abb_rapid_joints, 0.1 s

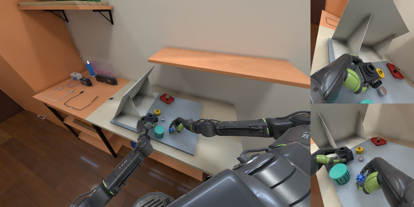R joints 5 85 -46 122 0 -18 126, 394 -286 48, 20 61 -77, 95 -32 -1, 14, tips 15 25 124, 16 66 125, 6 44 72, -10 40 64, -21 39 58. L joints 27 -4 -65 81 -36 -52 140, 508 -186 56, 48 -77 -42, -85 -53 1, 60, tips 15 -11 124, 24 -86 125, 6 -86 126, -10 -43 56, -22 -42 51. Torso joints 432. Base. Head -25 42. Camera 97 -38 608, 67 -31 -67, -42 -91 0
T_ROB_R: MoveAbsJ [5.1,84.6,-46.2,121.7,0.4,-18.5,126.0], vmax, fine, tool0;
T_ROB_R: g_MoveTo 14.5;
T_ROB_R: Set_thumb [15.0,25.1,124.3];
T_ROB_R: Set_index [15.7,65.6,125.1];
T_ROB_R: Set_middle [6.2,43.7,71.8];
T_ROB_R: Set_ring [-10.0,40.2,64.0];
T_ROB_R: Set_little [-21.4,39.4,58.0];
T_ROB_L: MoveAbsJ [27.2,-3.9,-64.8,80.7,-36.4,-52.3,140.3], vmax, fine, tool0;
T_ROB_L: g_MoveTo 60.4;
T_ROB_L: Set_thumb [15.2,-10.7,124.4];
T_ROB_L: Set_index [24.1,-86.5,125.2];
T_ROB_L: Set_middle [5.9,-85.6,125.8];
T_ROB_L: Set_ring [-10.3,-43.0,55.9];
T_ROB_L: Set_little [-22.2,-41.7,50.6];
Set_torso [432.3];
Set_base [0.0,0.0,0.0];
Set_head [-24.7,42.2];

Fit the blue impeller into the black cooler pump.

T_ROB_R: MoveAbsJ [6.0,86.0,-46.2,122.8,2.7,-18.7,125.0], vmax, fine, tool0;
T_ROB_R: g_MoveTo 0.0;
T_ROB_R: Set_thumb [16.0,43.1,119.3];
T_ROB_R: Set_index [17.7,48.6,120.1];
T_ROB_R: Set_middle [6.2,43.7,68.8];
T_ROB_R: Set_ring [-10.0,40.2,61.0];
T_ROB_R: Set_little [-20.3,39.3,56.2];
T_ROB_L: g_MoveTo 45.6;
T_ROB_L: Set_thumb [20.3,-56.8,110.5];
T_ROB_L: Set_index [22.3,-60.6,121.2];
T_ROB_L: Set_middle [5.7,-61.7,120.4];
T_ROB_L: Set_ring [-10.6,-42.5,55.7];
T_ROB_L: Set_little [-21.9,-41.7,50.5];
